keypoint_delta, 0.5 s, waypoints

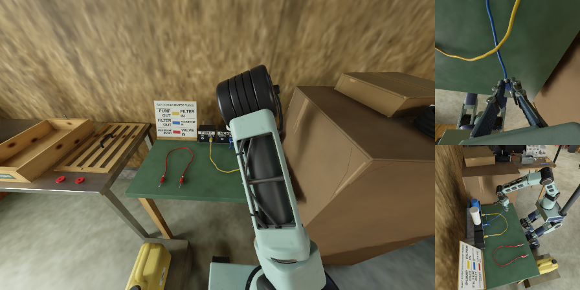R 210 541 460, 13 95 -27, 90 1 44, 17. Base. Head 3 41. Camera 615, 0 65 76, 100 0 0

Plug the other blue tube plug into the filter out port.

R517440431554500525509500527 B500500500 E499500
